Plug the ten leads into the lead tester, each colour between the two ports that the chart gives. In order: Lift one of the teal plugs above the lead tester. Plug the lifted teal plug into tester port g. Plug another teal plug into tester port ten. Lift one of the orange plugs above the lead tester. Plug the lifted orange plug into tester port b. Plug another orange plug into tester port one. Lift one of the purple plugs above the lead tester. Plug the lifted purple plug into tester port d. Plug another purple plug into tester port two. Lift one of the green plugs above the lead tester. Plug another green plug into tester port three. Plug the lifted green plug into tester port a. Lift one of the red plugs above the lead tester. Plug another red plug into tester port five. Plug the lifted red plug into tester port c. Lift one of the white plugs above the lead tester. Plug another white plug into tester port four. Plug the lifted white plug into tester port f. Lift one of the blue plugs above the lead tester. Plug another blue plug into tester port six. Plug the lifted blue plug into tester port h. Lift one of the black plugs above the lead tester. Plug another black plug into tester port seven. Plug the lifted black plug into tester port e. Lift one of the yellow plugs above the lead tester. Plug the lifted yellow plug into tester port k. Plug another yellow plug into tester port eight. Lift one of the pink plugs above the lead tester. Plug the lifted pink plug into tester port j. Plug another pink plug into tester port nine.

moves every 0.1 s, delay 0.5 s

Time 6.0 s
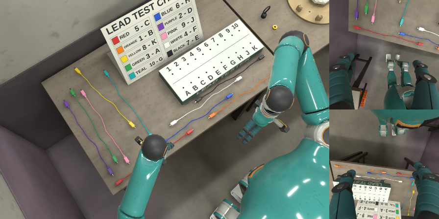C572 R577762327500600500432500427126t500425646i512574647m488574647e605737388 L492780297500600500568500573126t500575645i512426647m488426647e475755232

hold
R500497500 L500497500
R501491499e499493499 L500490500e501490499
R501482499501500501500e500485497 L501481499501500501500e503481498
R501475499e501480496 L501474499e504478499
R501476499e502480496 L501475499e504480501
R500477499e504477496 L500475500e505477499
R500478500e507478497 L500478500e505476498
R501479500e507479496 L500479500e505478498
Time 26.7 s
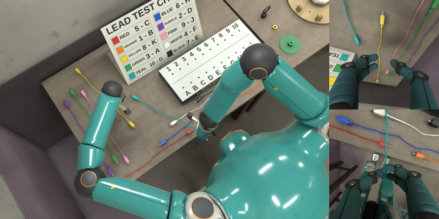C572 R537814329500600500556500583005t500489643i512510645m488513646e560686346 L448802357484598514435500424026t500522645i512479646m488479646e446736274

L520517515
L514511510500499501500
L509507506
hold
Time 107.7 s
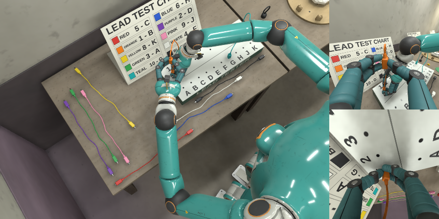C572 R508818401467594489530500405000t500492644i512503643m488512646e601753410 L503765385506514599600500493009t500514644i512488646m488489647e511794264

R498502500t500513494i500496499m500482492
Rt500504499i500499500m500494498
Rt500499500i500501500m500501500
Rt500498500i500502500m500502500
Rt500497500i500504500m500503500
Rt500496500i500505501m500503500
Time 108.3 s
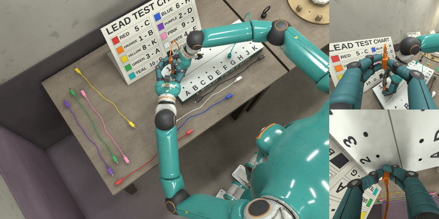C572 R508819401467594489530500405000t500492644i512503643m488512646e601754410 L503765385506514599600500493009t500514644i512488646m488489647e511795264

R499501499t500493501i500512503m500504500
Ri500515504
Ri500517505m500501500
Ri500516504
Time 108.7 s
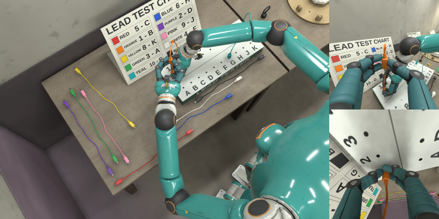C572 R508819401467594489530499405003t500489644i512504643m488515646e601754410 L503765385506514599600500493009t500514644i512488646m488489647e511795264

Rt500498500i500514504m500499500
R501501500i500513503
R501499499i500511503
R501497499i500509503e500494502
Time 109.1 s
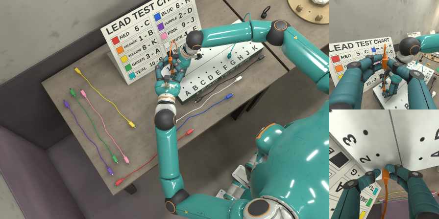C572 R507819401467594489530500405014t500484645i512510644m488518646e601754410 L503765385506514599600500493009t500514644i512488646m488489647e511794264

R501496500 Le498498498
R500496501i500498500
Ri500492498
Ri500491498
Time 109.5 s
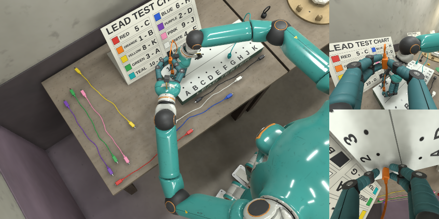C572 R507818401467594489530499405022t500481645i512521646m488518646e601754410 L503765385506514599600500493009t500514644i512488646m488489647e511794264

hold
Rt500504500i500494499m500495500
Ri500495500
Ri500495500m500495500
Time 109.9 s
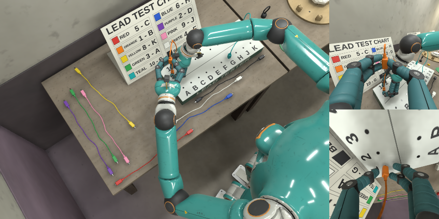C572 R507816401467594489530500405024t500481645i512526648m488518646e601751410 L503765385506514599600500494009t500514644i512488646m488489647e511794263

Rt500504500i500496500m500495500
Rt500504501i500495500m500500499
Ri500495500m500501500
Rt500499500i500495500
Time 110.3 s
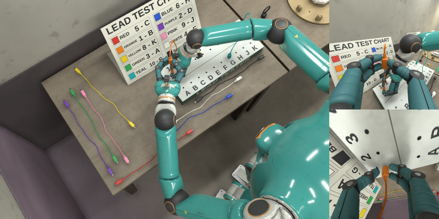C572 R507816401467594489530499405019t500481645i512519647m488517647e601751410 L503765385506514599600500493009t500514644i512488646m488489647e511794263

Ri500495500
Ri500495500
Rt500501500i500499500m500499500
Rt500510496i500494497m500493497
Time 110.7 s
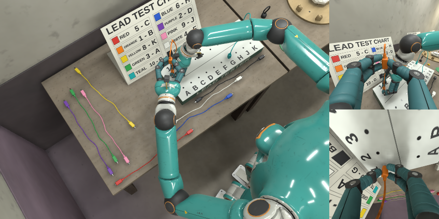C572 R507816401467594489530499405010t500486645i512513647m488513647e601751410 L503765385506514599600500493009t500514644i512488646m488489647e511794263

Rt500518492i500488494m500486495
Rt500517492i500488494m500486494
R500501500t500514494i500490495m500487495
R499502500t500515493i500489495m500485494
R499504500t500517491i500488494m500483492
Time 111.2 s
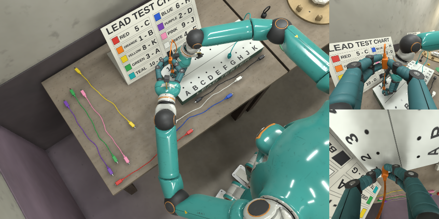C572 R508816401467594489530499405008t500486645i512507647m488515647e601751410 L503765385506514599600500493009t500514644i512488646m488489647e511794263

R499505500t500519490i500487493m500481492
R499507500
R499508500
R499508500i500488494
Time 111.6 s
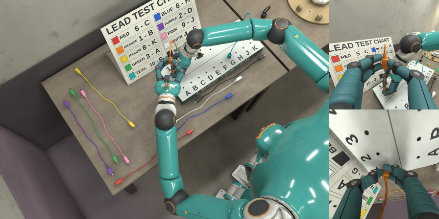C572 R508817401467594489530499405002t500490644i512504645m488513646e601752410 L503765385506514599600500493009t500514644i512488646m488489647e511794263

hold
hold
R498507500
R498509499
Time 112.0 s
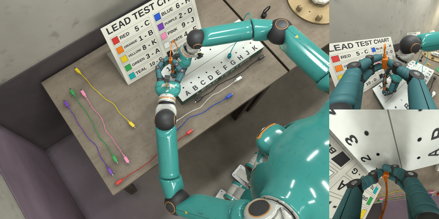C572 R508817401467594489530499405000t500491644i512504644m488513646e601752410 L503765385506514599600500493009t500514644i512488646m488489647e511794263

Ri500489495m500480491
hold
R499505499t500519490i500488495m500482493
R499502499
R499500500
R498498500
hold
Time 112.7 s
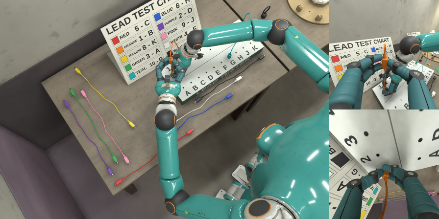C572 R508818401467594489530499405000t500491644i512503644m488513646e601752410 L503765385506514599600500493009t500514644i512488646m488489647e511794263

R498498499i500487493m500481492
hold
hold
R498499499
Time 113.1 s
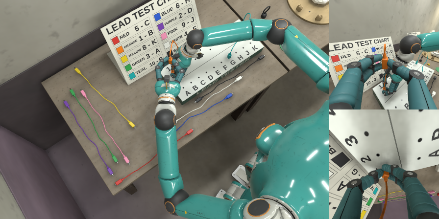C572 R508818401467594489530499405000t500491644i512503645m488513646e601752410 L503765385506514599600500493009t500514644i512488646m488489647e511794263

R498500499t500514493i500490495m500485494
Rt500505498i500497498m500495498
Rt500499500i500501500m500501500
Rt500498500i500502500m500502500
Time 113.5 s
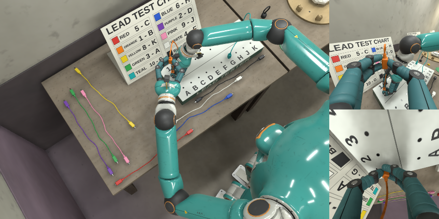C572 R508817401468594489530499405000t500491644i512503645m488514647e601752410 L503765385506514599600500493009t500514644i512488646m488489647e511794263

R499501499t500497500i500504500m500503500
R499501499t500496500i500505501m500504500
Rt500487500i500518501m500510499
Rt500488501i500521501m500506500
Rt500492501i500516501
Ri500506501
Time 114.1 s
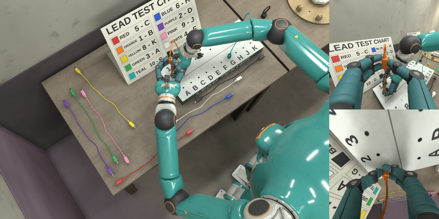C572 R508817401467594489530499405003t500489644i512504645m488516647e601752410 L503765385506514599600500493009t500514644i512488646m488489647e511794263

R501500500i500500501
R504499501
R508497503
R517493505
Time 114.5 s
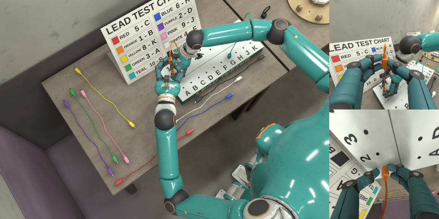C572 R507817401467594489530499405024t500479645i512518646m488523646e601752410 L503765385506514599600500494009t500514644i512488646m488489647e511794263

R526490506t500499500
R533489504499501501500 L503503500500499500500
R537490501499502503500i500501500 L506508501500498500500
R539491497499503503500 L510516501500496500500
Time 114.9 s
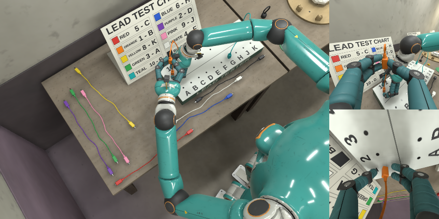C572 R508817401467594489530499405030t500476645i512524647m488524647e602752410 L503765385506514599600500493009t500514644i512488646m488489647e511794263

R540490493499503503500t500499500m500501500 L514523501500495501500
R540491492499503504500e543487510 L518528502501493502500
R540492492499503504500t500499500i500501500 L520530503501492502500
R540491493499503503500m500501500 L521531502501492501500
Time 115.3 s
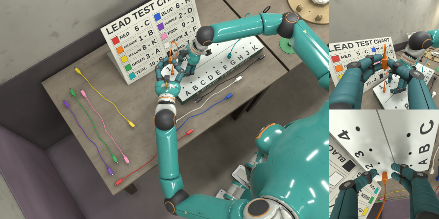C572 R518813403466593489530500404031t500475645i512523647m488524647e612750416 L503766385506514599600500494009t500514644i512488646m488489647e511794263

R540490493499503503500t500499500i500501500m500501500 L520531501501492501500
R538489493499503504500 L520532502500491501500
R537491493498503503500t500499500i500501500m500501500 L521533503500492502500
R532493495499503503500 L521533502500492502500t500488495i500509497m500511496
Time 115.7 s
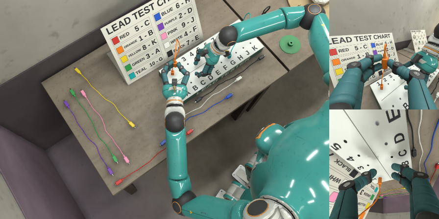C572 R533810402461592490526500403032t500475645i512524647m488524647e631745422 L508773386500514599600501500009t500514644i512488646m488489647e520803263

R525495496499502502500 L519533502500492501500t500490496i500507498m500509497
R517497497499501501500 L516533502500493501500
R510498498 L512533503500495501500i500508497
R504499500 L507529502500497500500
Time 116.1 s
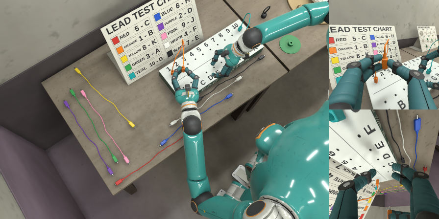C572 R553805399454589491520501402034t500474645i512525647m488525647e650740424 L517788387486513598599503514009t500514644i512488646m488489647e539815264

R501499500500500500500 L503524501
L500517500
L499511500500500500500
hold
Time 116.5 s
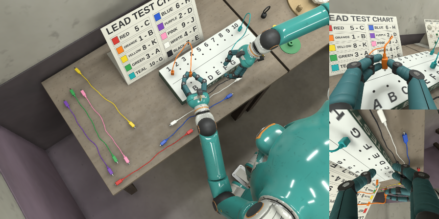C572 R564802397451587492517500401035t500473645i512526647m488526647e663735422 L525803388475512596597506525009t500514644i512488647m488489647e559821264

hold
hold
L500500500
hold
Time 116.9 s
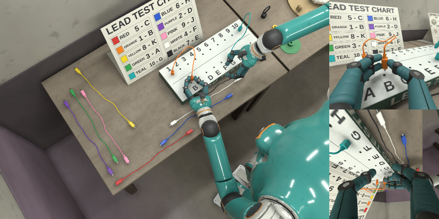C572 R565802397451587492516500401035t500473645i512526647m488526647e664734421 L527813388472512595596506527009t500514644i512488647m488489647e565822263

hold
hold
hold
hold
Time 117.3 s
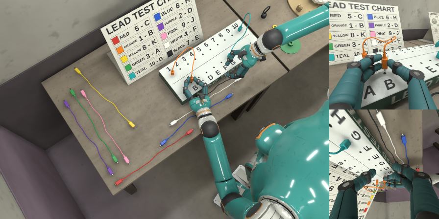C572 R565802397451587492516500401035t500473645i512526647m488526647e664734421 L527814388472512595596506527009t500514644i512488647m488489647e565822263

hold
hold
L500501499
L500503498
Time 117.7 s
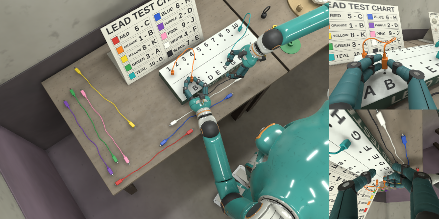C572 R565802397451587492516500401035t500473645i512526647m488526647e664734421 L527814388472512595596506527009t500514644i512488647m488489647e565822263

L500505498
L500505499
L500504500
hold
hold
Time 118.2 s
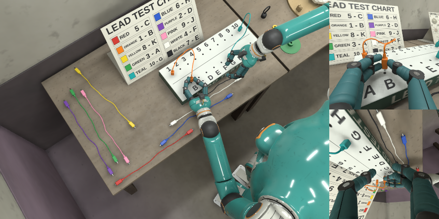C572 R565802397451587492517500401035t500473645i512526647m488526647e664734421 L527815388472512595596506527009t500514644i512488647m488489647e565822263

hold
L500502500
L500503500
L500504500i500509496m500510496
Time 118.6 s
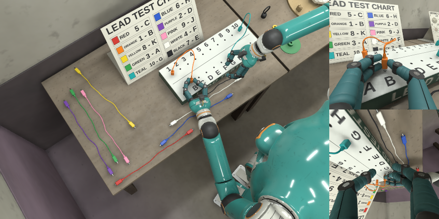C572 R565802397451587492517500401035t500473645i512526647m488526647e664734421 L527816388472512595596506527009t500514644i512488647m488489647e565822262

L500505500t500488495i500510496m500512495
L500506500t500487494i500511495m500513494
L500507499t500486494i500512495
L500508499
L500509500
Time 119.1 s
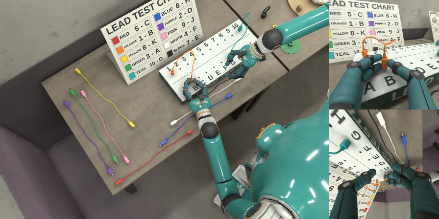C572 R565802397451587492516500401035t500473645i512526647m488526647e664734421 L527817388472512595596506527009t500514644i512488647m488489647e565822262

L500509500
L500509500
hold
L500507500
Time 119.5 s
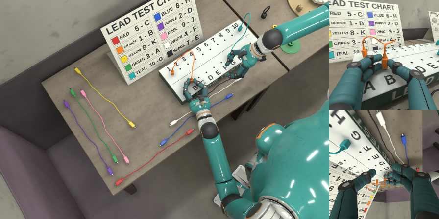C572 R565802397451587492517500401035t500473645i512526647m488526647e664734421 L527817388472511595596506527009t500514644i512488646m488489647e565822262

hold
hold
hold
L500508500
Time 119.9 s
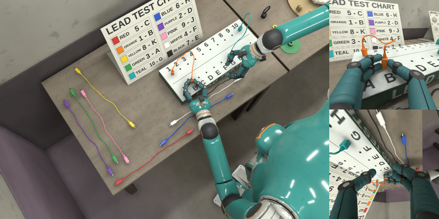C572 R565802397451587492516500401035t500473645i512526647m488526647e664734421 L527819388472511595596506527009t500514644i512488646m488489647e565822261

L500506500
L500502500e496500499
L500500501
L500498501
L500497501
Lt500488495i500509496m500512495
Lt500491496i500507497m500510496
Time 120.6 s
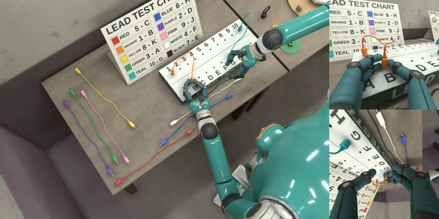C572 R565802397451587492517500401035t500473645i512526647m488526647e664734421 L527819388472510595596506527009t500514644i512488646m488489647e565822261

L500498500t500489496i500509497m500511496
Lt500487494i500511496m500513495
L500500500t500486494
L500501500t500489496i500508497m500510496
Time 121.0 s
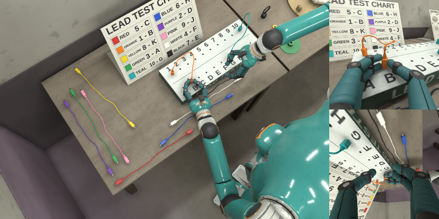C572 R565802397451587492517500401035t500473645i512526647m488526647e664734421 L527818388472512595596506527009t500514644i512488646m488489647e564822261

Lt500496499i500503499m500503499
Lt500501500i500499500m500499500
Lt500502500i500498500m500498500
Lt500503500i500497500m500497500
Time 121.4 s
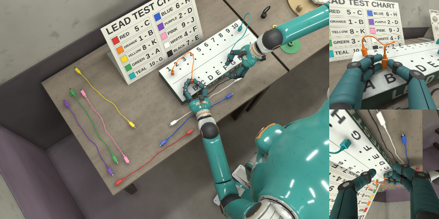C572 R565802397451587492517500401035t500473645i512526647m488526647e664734421 L527818388472512595596506527009t500515644i512489646m488490647e564822261

Lt500504500i500496500m500496500
Lt500508500i500492500m500490499
Lt500505500
Lt500502501
Lm500498500
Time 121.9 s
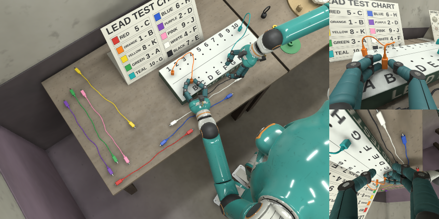C572 R565802397451587492516500401035t500473645i512526647m488526647e664734421 L527818388472512595596506527013t500517645i512487647m488488647e564822261

hold
L501499495
L503496489
L505492479499500500500
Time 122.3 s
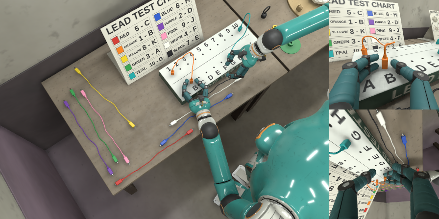C572 R565802397451587492516500401035t500473645i512526647m488526647e664734421 L527818388472512595596506527027t500523645i512480647m488479646e564822261

L505488470498499499500
L503483462495498497500
L499479458492498496500
L492479458490497495500
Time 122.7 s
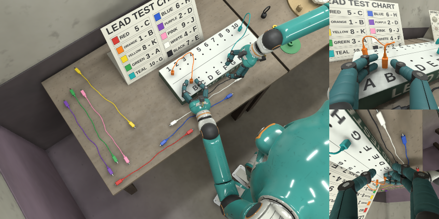C572 R565802397451587492516500401035t500473645i512526647m488526647e664734421 L527818387472512595596506527028t500523646i512479647m488478646e564823261

L485481460488497494500e487499488
L476486462487497494500e475498492
L469491465487496494500e469496494
L464496467486496493500
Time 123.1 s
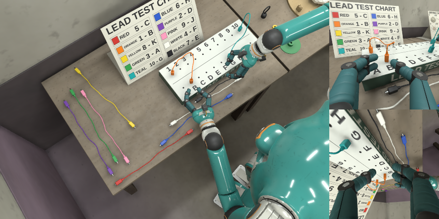C572 R565802397451587492517500401035t500473645i512526647m488526647e664734421 L529813375471516594596505529027t500523646i512479647m488478647e568824251

R500500500 L462497468487496493500
L462498468487496494500
L462497468486496494500
L462497468486497494500
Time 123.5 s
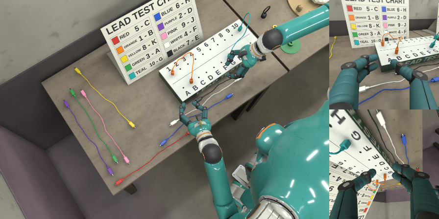C572 R565802397451587492517500401035t500473645i512526647m488526647e664734421 L523806357469534589595502532027t500523646i512478647m488478647e563824244

L462498467486497493500
L462499468487496493500e463481495
L462499471487496494500
L462500474486496494500
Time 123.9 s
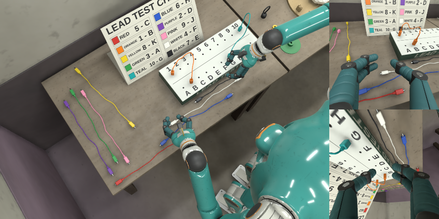C572 R565802397451587492516500401035t500473645i512526647m488526647e664734421 L506805340469556577592499538027t500523646i512478647m488478647e549820243

L463502477485496493500e465474497
L464505479484496493500e462467490
L465506480484495493500e462462487
L466505481485495493500e465460489
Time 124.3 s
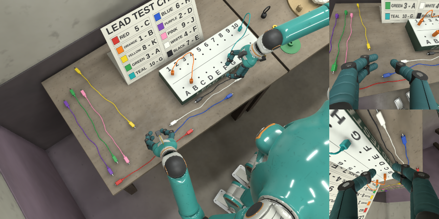C572 R565802397451587492516500401035t500473645i512526647m488526647e664734421 L491804327472571564591498542027t500523646i512478647m488478647e533814241

L466504481485496493500e468459493
L466504482485496493500e471459498
L466505482485496493500e475459503
L466506482485496493500e479463510
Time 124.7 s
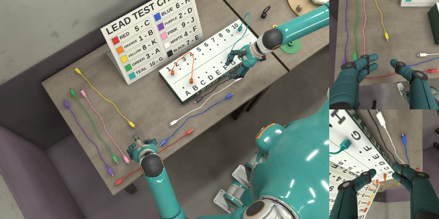C572 R565802397451587492516500401035t500473645i512526647m488526647e664734421 L474806315477587543587499549027t500523646i512478647m488478647e517802238

L466507483485495493500e484471519
L469511484486496494500
L473513487488497495500
L482517490492498497500
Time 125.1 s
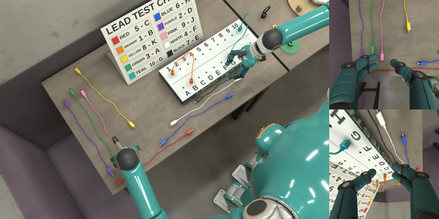C572 R565802397451587492516500401035t500473645i512526647m488526647e664734421 L459808306486597521584501554027t500523646i512478647m488478647e503784235

L491519494496499498500
L496517497498499499500
L498511499
L499505500
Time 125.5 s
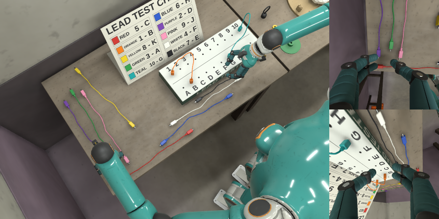C572 R565802397451587492516500401035t500473645i512526647m488526647e664734421 L446812298496600499581504559027t500523646i512478647m488478647e496772242

hold
hold
L501511500499501501500t500499500i500501500
L502521500499502501500
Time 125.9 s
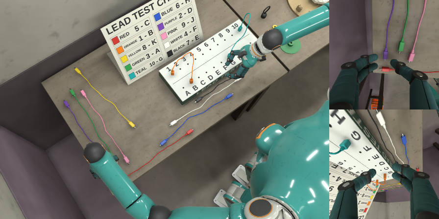C572 R565802397451587492516500401035t500473645i512526647m488526647e664734421 L442819296500600493580504560027t500523646i512478647m488478647e495771248

L502524500500502500500t500496498i500503499m500503499
L501520500t500499500i500502500m500502500
L501516499500501500500t500496499i500502499
L500511500t500494498i500504499m500504499
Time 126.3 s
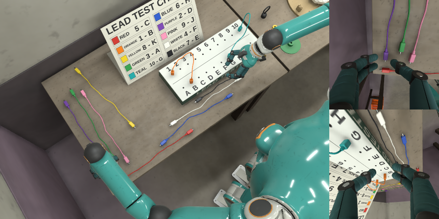C572 R565802397451587492517500401035t500473645i512526647m488526647e664734421 L442820296499600493580505560027t500523646i512478647m488478647e495771248

L500506500t500501500i500500501m500501500
L500505499t500503501i500499501
Lt500505502
L500504499t500506503
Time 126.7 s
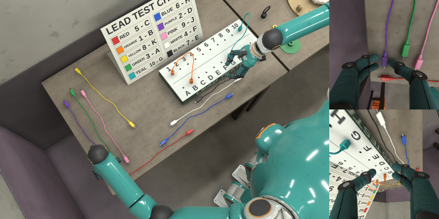C572 R565802397451587492516500401035t500473645i512526647m488526647e664734421 L442829295499600492581506559023t500520645i512480646m488480646e497775248

Lt500500502i500504500m500504500
hold
Lt500498501i500505500m500504500
Lt500498501i500505500m500504500
